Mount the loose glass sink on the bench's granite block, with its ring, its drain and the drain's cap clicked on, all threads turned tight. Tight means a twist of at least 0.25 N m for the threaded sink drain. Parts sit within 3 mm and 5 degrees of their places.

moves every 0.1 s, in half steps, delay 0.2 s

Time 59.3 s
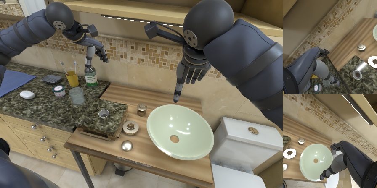C538 R538560338500600500543500590096t515488623i521606624m504606625r487607622l472604602e577545261 L459571387500600500457500410096t515512623i521394624m504394625r487393622l472396602e375557366

hold
Le505512506
Le516522511
Le517530513
Le523536515
Le523538515
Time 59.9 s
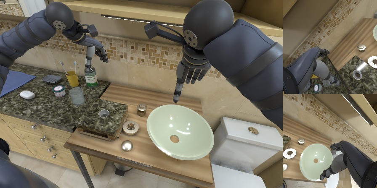C538 R538560338500600500543500590096t515488623i521606624m504606625r487607622l472604602e577545261 L459571387500600500457500410096t515512623i521394624m504394625r487393622l472396602e376559368

hold
hold
hold
Le508504502
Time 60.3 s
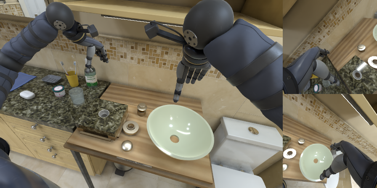C538 R538560338500600500543500590096t515488623i521606624m504606625r487607622l472604602e577545261 L459571388500600500457500410096t515512623i521394624m504394625r487393622l472396602e380566370

Le513516506
Le521524508
Le521524508
hold
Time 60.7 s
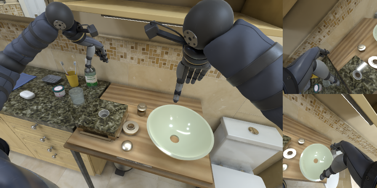C538 R538560338500600500543500590096t515488623i521606624m504606625r487607622l472604602e577545261 L459571387500600500457500410096t515512623i521394624m504394625r487393622l472396602e381567371

hold
hold
hold
hold
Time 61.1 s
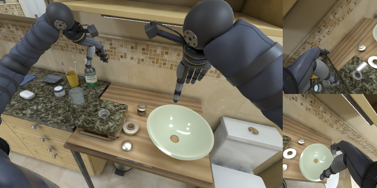C538 R538560338500600500543500590096t515488623i521606624m504606625r487607622l472604602e577545261 L459571388500600500457500410096t515512623i521394624m504394625r487393622l472396602e383571372

L513516491500502500500t500496501i500505501m500505500r500505500l500503502e498498499
L528536481500506500500e494496498
L544556471500510500500t500496501r500504500l500503502e496496499
L553568463500510500500e510504503
L559576461500512500500
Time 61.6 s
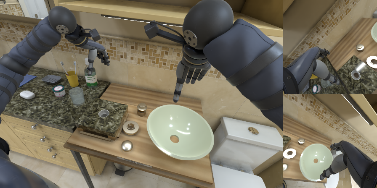C538 R538560338500600500543500590096t515488623i521606624m504606625r487607622l472604602e577545261 L462575386500600500455500411096t515509624i521399625m504398625r488397622l472398604e383570372

L562580460500514500500
L562582460500514500500
L562582458501514498500
L562582458499514498500
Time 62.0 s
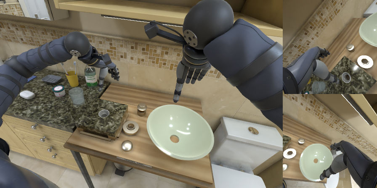C538 R538560338500600500543500590096t515488623i521606624m504606625r487607622l472604602e577545261 L474591378499600500447500415093t515507624i521399625m504399625r488398622l472399604e388574373

L562582460498514499500
L562580460500514500500
L561580462500516500500e549538498
L553582468500516500500e542550494
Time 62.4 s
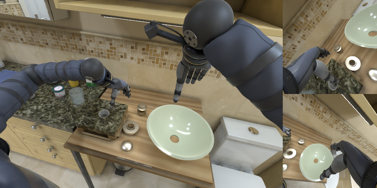C538 R538560338500600500543500590096t515488623i521606624m504606625r487607622l472604602e577545261 L487608369500600500439500421093t515507624i521399625m504399625r488398622l472399604e398583374

L538584476501514498500
L521572485501510498500
L506554495
L500530500500502500500
